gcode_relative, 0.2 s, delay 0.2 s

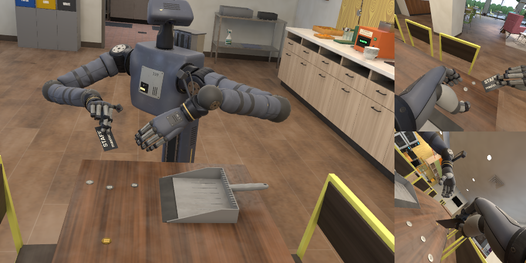R 492 156 150, 54 63 -56, 8 62 78, 0, tips 15 39 124, 25 48 125, 7 50 125, -10 43 56, -22 42 51. L 474 329 190, -4 -67 -74, -100 0 6, 57, tips 15 -11 124, 21 -82 126, 4 -83 125, -12 -84 122, -27 -82 110. Camera 1247 1041 661, -76 -52 -39, -60 79 11

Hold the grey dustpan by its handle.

T1 G91 G1 X-0.8 Y4.7 Z-3.4 A-3.1 B-0.3 C1.2 S0.0
T2 G91 G1 X-20.6 Y27.9 Z-2.3 A6.1 B-0.3 C5.0 S45.2
T2 M100 (index) 0.0 3.9 0.0
T2 M100 (middle) 0.0 3.8 0.5
T2 M100 (ring) 0.0 1.7 0.1
T2 M100 (little) 0.0 1.5 -0.1
